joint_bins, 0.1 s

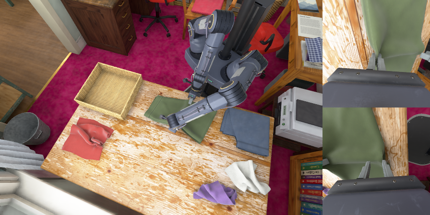R joints -62 66 -24 117 28 2 93, 346 54 828, 24 8 -97, -92 -29 -25, 35. L joints 2 69 12 65 -28 65 -50, 544 113 829, -25 -8 -97, -92 -28 26, 5. Torso joints 565. Base. Camera 814 311 1837, -25 -33 -91, -74 67 -4

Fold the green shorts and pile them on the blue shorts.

126 125 126 129 128 131 128 80 128 128 128 128 128 128 128 10 128 128 128 128
